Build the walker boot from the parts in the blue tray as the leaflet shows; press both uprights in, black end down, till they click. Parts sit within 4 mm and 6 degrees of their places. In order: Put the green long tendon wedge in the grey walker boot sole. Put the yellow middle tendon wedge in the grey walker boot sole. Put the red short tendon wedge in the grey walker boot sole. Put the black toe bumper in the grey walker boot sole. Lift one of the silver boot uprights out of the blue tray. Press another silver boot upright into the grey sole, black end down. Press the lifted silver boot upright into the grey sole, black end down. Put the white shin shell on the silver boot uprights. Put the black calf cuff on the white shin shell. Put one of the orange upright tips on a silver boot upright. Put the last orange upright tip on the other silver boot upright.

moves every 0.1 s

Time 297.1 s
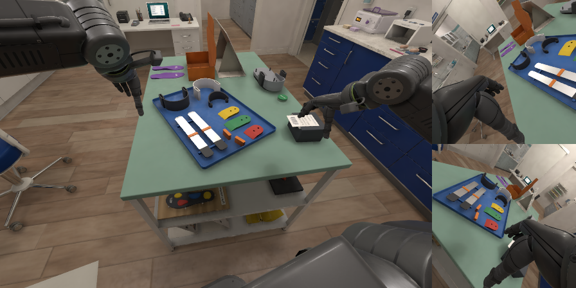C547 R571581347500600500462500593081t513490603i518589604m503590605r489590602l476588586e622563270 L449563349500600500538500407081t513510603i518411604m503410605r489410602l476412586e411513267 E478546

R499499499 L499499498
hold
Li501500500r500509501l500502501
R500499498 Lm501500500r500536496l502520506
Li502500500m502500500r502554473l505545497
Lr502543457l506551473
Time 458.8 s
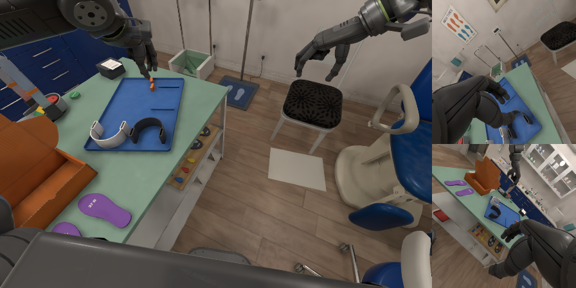C554 R560559346500600500407500536054t512506605i520572606m505573605r491534555l482533550e614534275 L458562353500600500492500400024t513479604i520443606m506443605r491466556l482468550e392526288 E508554

hold
hold
hold
hold
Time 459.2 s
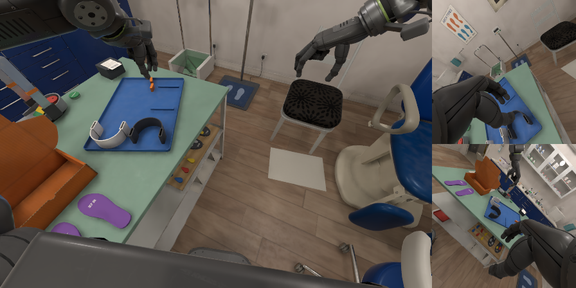C554 R560560346500600500407500536054t512506605i520572606m505573605r491534555l482533550e613534275 L458562353500600500492500400024t513479604i520443606m506443605r491466556l482468550e392526288 E508554

B503499501
B509496504
B517493508
B526490511
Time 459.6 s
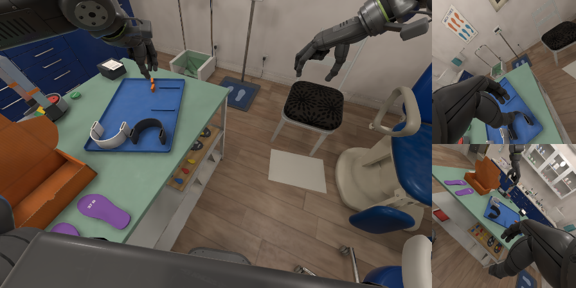C554 R560559347500600500407500536054t512506605i520572606m505573605r491534555l482533550e614534277 L458562354500600500492500400024t513479604i520443606m506443605r491466556l482468550e393526290 E508554

B534487514
B540485517
B545483520
B549482522
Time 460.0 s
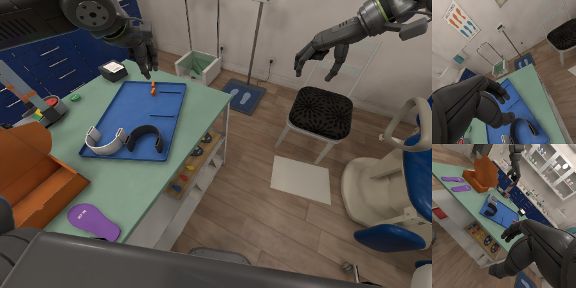C554 R560560346500600500407500536054t512506605i520572606m505573605r491534555l482533550e613534276 L458562354500600500492500400024t513479604i520443606m506443605r491466556l482468550e392526289 E508554

B552481523
B553480523
B553479523
B552480522
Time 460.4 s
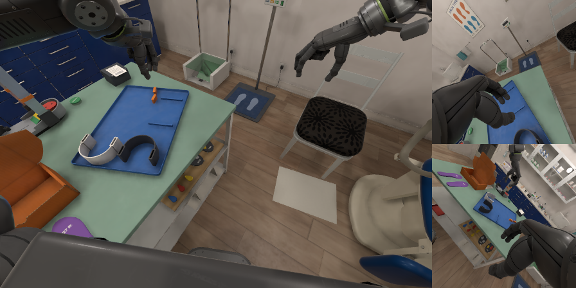C554 R560560346500600500407500536054t512506605i520572606m505573605r491534555l482533550e613534275 L458562353500600500492500400024t513479604i520443606m506443605r491466556l482468550e392526288 E508554

B549482521
B545483520
B539485517
B533488514
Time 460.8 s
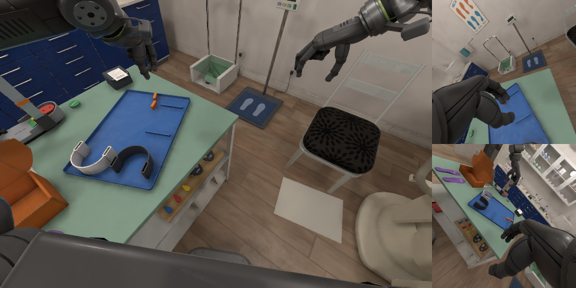C554 R560560345500600500407500536054t512506605i520572606m505573605r491534555l482533550e613534274 L457562353500600500492500400024t513479604i520443606m506443605r491466556l482468550e391526287 E508554

B526491511
B517493508
B508496504
hold
